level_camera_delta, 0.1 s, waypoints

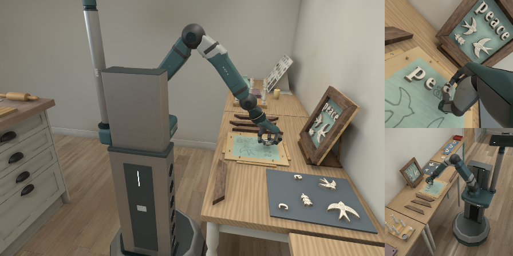R 356 541 976, 0 100 -1, 98 0 -22, 13, tips 18 27 107, 17 65 108, 6 45 63. Base. Camera 1432, 0 42 91, 100 -1 0

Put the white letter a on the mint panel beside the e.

R500500500500499500487t500506497i501492496m500500500 B505500500
